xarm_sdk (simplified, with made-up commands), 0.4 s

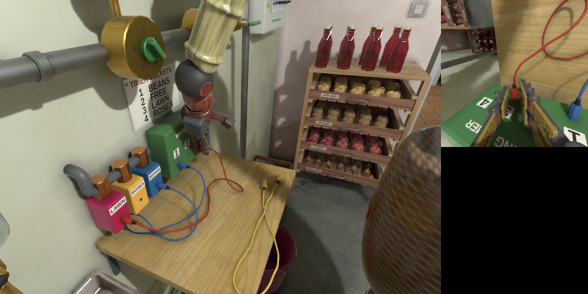R 664 42 89, 28 -41 -87, -14 88 -46, 22. Camera 263 543 464, 48 -71 -52, -84 -55 -3
arm.set_servo_cartesian([663.6, 42.0, 88.8, -152.3, 11.2, -165.4])
arm.set_gripper_position(139)

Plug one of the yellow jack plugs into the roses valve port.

arm.set_servo_cartesian([664.3, 42.1, 89.3, -152.3, 11.1, -165.5])
arm.set_gripper_position(158)
